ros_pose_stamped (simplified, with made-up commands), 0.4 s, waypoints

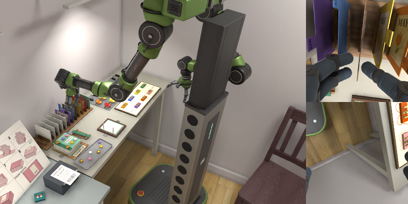R 190 -221 129, 41 0 -91, 91 0 41, 126, tips 0 -75 146, 12 74 147, -12 74 147. L 569 319 115, -2 7 -100, 23 -97 -7, 12, tips 0 15 145, 12 -14 146, -12 -14 146. Base. Camera -586 1140 1179, 47 -66 -59, -78 -62 8
right_pose: {position: {x: 0.1903, y: -0.2209, z: 0.1293}, orientation: {x: 0.692, y: 0.692, z: 0.146, w: 0.148}}
right_gripper: {position: 0.1261}
right_thumb: {thumb_x: 0.0000, thumb_y: -0.0749, thumb_z: 0.1456}
right_index: {index_x: 0.0115, index_y: 0.0737, index_z: 0.1467}
right_middle: {middle_x: -0.0115, middle_y: 0.0737, middle_z: 0.1467}
left_pose: {position: {x: 0.5685, y: 0.3193, z: 0.1145}, orientation: {x: -0.993, y: -0.114, z: 0.005, w: 0.035}}
left_gripper: {position: 0.0116}
left_thumb: {thumb_x: 0.0000, thumb_y: 0.0148, thumb_z: 0.1450}
left_index: {index_x: 0.0115, index_y: -0.0137, index_z: 0.1464}
left_middle: {middle_x: -0.0115, middle_y: -0.0141, middle_z: 0.1462}
base: {forward: 0.0000, left: 0.0000, turn_left: 0.000}

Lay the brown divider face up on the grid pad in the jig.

right_pose: {position: {x: 0.1905, y: -0.2208, z: 0.1293}, orientation: {x: 0.692, y: 0.692, z: 0.143, w: 0.145}}
right_index: {index_x: 0.0115, index_y: 0.0736, index_z: 0.1468}
right_middle: {middle_x: -0.0115, middle_y: 0.0736, middle_z: 0.1468}
left_pose: {position: {x: 0.5687, y: 0.3191, z: 0.0999}, orientation: {x: -0.993, y: -0.114, z: 0.005, w: 0.036}}
left_gripper: {position: 0.0113}
left_thumb: {thumb_x: 0.0000, thumb_y: 0.0144, thumb_z: 0.1449}
left_index: {index_x: 0.0115, index_y: -0.0133, index_z: 0.1463}
left_middle: {middle_x: -0.0115, middle_y: -0.0142, middle_z: 0.1461}
base: {forward: -0.0002, left: 0.0004, turn_left: 0.000}
